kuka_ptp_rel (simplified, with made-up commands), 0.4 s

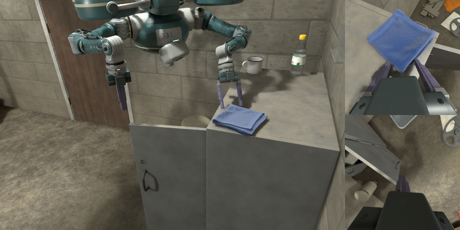R joints 86 56 -82 88 88 -95 32, 375 -290 1012, 0 0 -100, 0 -100 0, 0. L joints 62 47 -78 108 46 -68 52, 428 153 934, 49 -11 -87, -22 -98 0, 70. Torso joints 610. Camera 1237 -397 1435, -82 29 -49, 36 93 -7

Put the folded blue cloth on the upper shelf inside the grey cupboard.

L: PTP_REL {A1 -0.12, A2 -0.04, A3 -0.04, A4 -0.04, A5 -0.12, A6 0.09, A7 0.05}
L: GRIP(31.2)
